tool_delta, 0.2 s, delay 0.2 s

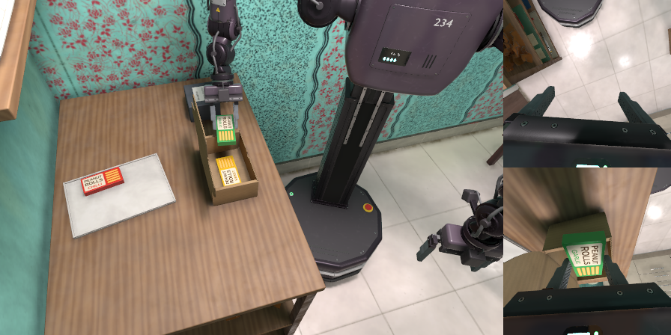R -58 762 749, 6 84 -54, 99 0 11, 54. L 475 748 314, 0 100 0, 98 0 -20, 110. Base. Camera 1684, 2 79 61, 100 -3 0

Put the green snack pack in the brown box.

R427502550489500484494 L500500500500500500500 B500500500
